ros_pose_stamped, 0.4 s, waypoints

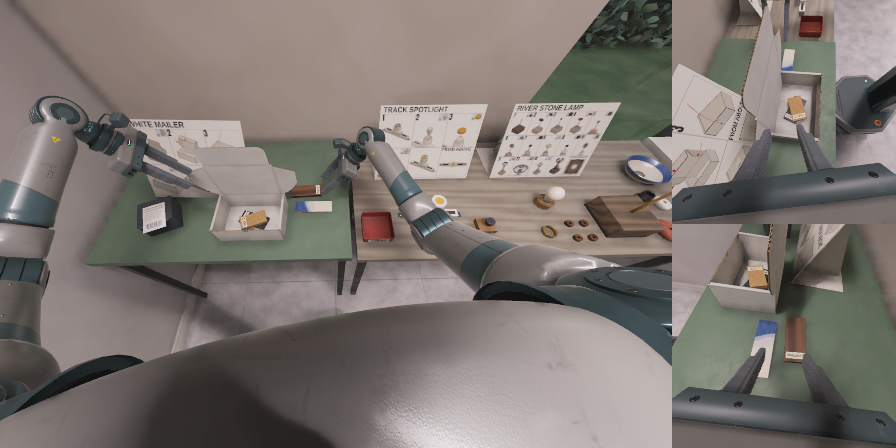R 684 -67 92, 9 59 -80, 99 -16 -1, 67. L 650 360 254, 5 -48 -88, -99 -11 0, 47. Base. Camera 121 -10 784, 48 -9 -88, -18 -98 0
right_pose: {position: {x: 0.6837, y: -0.0669, z: 0.0924}, orientation: {x: -0.725, y: -0.614, z: -0.235, w: 0.206}}
right_gripper: {position: 0.0674}
left_pose: {position: {x: 0.6495, y: 0.3599, z: 0.2538}, orientation: {x: 0.720, y: -0.648, z: 0.185, w: 0.167}}
left_gripper: {position: 0.0465}
base: {forward: 0.0000, left: 0.0000, turn_left: 0.000}

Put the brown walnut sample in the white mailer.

right_pose: {position: {x: 0.7198, y: -0.0430, z: 0.0852}, orientation: {x: -0.710, y: -0.628, z: -0.238, w: 0.212}}
left_pose: {position: {x: 0.7110, y: 0.4128, z: 0.2443}, orientation: {x: 0.653, y: -0.729, z: 0.138, w: 0.151}}
base: {forward: -0.0001, left: 0.0000, turn_left: 0.000}
